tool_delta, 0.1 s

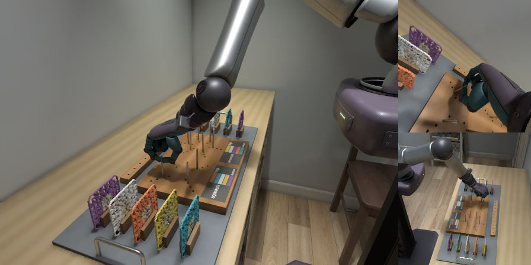R -98 341 533, -9 100 3, -94 -10 34, 0, tips 18 37 106, 20 52 107, 7 45 62, -10 42 56, -22 42 51. Base. Camera 421, 0 43 90, 100 0 0

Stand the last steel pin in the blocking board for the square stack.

R500500500500500500501t500504499i500497498m500500500r500500500l501499500 B500500500
